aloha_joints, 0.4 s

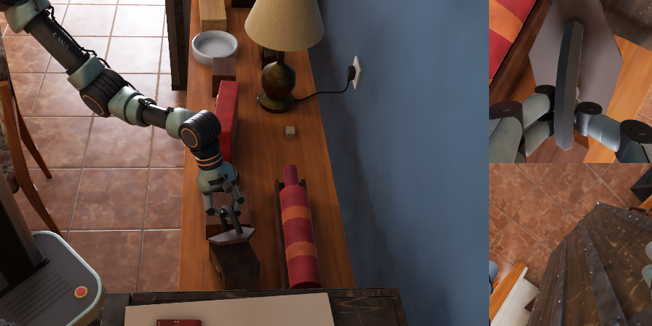R joints 57 0 59 0 -116 -90, 658 -236 1162, 0 0 -100, 0 100 0, 126, tips 0 -75 146, 12 74 147, -12 74 147. L joints 35 14 71 17 -81 65, 691 337 1055, 44 -5 -90, -33 -94 -10, 0, tips 0 1 141, 12 -1 144, -12 -2 144. Torso joints 891. Camera 1179 -199 2073, -42 51 -75, 74 68 4
[0.616, 0.248, 1.246, 0.301, -1.420, 1.131, 0.00, 0.000, 0.001, 0.141, 0.012, -0.001, 0.144, -0.012, -0.002, 0.144, 0.989, 0.000, 1.032, -0.001, -2.019, -1.571, 1.00, 0.000, -0.075, 0.146, 0.012, 0.074, 0.147, -0.012, 0.074, 0.147, 0.891]

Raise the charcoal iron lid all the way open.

[0.499, 0.345, 1.429, 0.419, -1.494, 1.159, 0.00, 0.000, -0.022, 0.126, 0.012, 0.018, 0.133, -0.012, 0.019, 0.133, 0.984, 0.000, 1.041, -0.001, -2.022, -1.571, 1.00, 0.000, -0.075, 0.146, 0.012, 0.074, 0.147, -0.012, 0.074, 0.147, 0.892]
